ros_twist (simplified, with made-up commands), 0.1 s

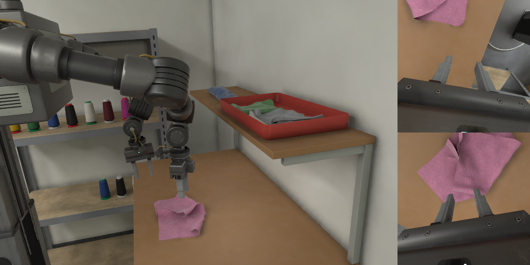R 477 -84 111, 0 0 -100, 44 90 0, 40. L 352 124 102, 7 0 -100, -100 2 -7, 47. Base. Camera 358 -959 592, 20 93 -30, 97 -23 -7

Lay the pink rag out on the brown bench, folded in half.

right_twist: {linear: {x: -0.049, y: -0.054, z: -0.007}, angular: {x: 0.00, y: -0.05, z: -0.65}}
right_gripper: {position: 0.040}
left_twist: {linear: {x: 0.006, y: -0.038, z: -0.023}, angular: {x: 0.00, y: 0.00, z: 0.00}}
left_gripper: {position: 0.047}
cmd_vel: {linear: {x: 0.000, y: 0.000}, angular: {z: 0.00}}
